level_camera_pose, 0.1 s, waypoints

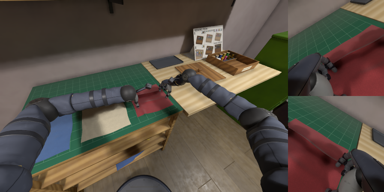R 134 492 519, -20 97 -11, -49 -1 87, 38, tips 15 10 123, 15 82 125, 7 43 74, -10 40 66, -22 40 58. L -50 492 438, 21 98 7, 34 0 -94, 39, tips 15 -6 123, 15 -78 125, 6 -44 74, -10 -40 66, -22 -39 60. Base. Head 0 45. Camera 1306, 0 71 71, 100 0 0
R534623380480597489451499587038t500500500i500500500m500500500r500500500l500500500 L487623360521598507534500406039t500500500i500500500m500500500r500500500l500500500 B500500500 E500500

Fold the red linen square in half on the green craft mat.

R534623380480597489451500587003t501526497i502479497m500500497r500500497l501500498 L488624360521597508533500406005t501473498i502518497m500500498r500500498l501499498 E501500
